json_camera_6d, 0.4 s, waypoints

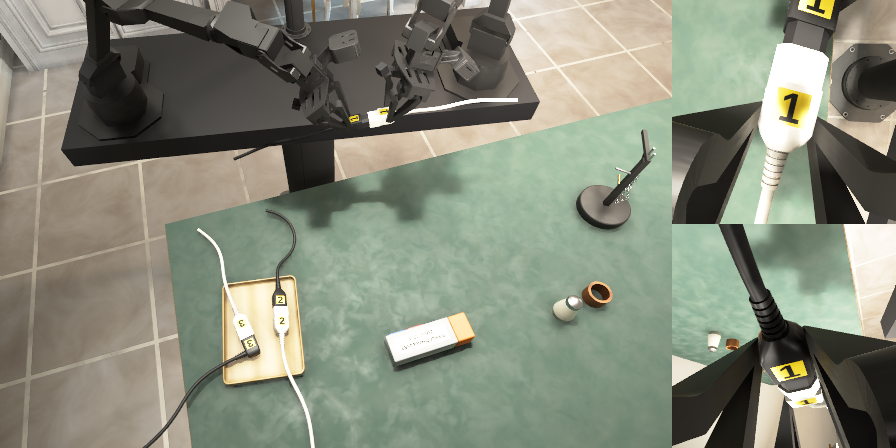R 24 -192 823, 64 46 62, -6 -77 63, 25. L 102 -206 816, -27 65 71, -9 -75 65, 27. Camera 1644, -1 -52 -85
{"right": {"position": [0.024, -0.192, 0.823], "rotation": [-0.765, 0.444, 0.467, -0.060, -0.770, 0.635], "gripper": 0.025}, "left": {"position": [0.102, -0.206, 0.816], "rotation": [-0.958, -0.112, -0.264, -0.091, -0.755, 0.649], "gripper": 0.027}}

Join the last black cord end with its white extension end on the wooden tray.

{"right": {"position": [0.025, -0.191, 0.830], "rotation": [-0.772, 0.437, 0.460, -0.065, -0.775, 0.628], "gripper": 0.020}, "left": {"position": [0.097, -0.204, 0.824], "rotation": [-0.961, -0.098, -0.258, -0.094, -0.764, 0.638], "gripper": 0.016}}
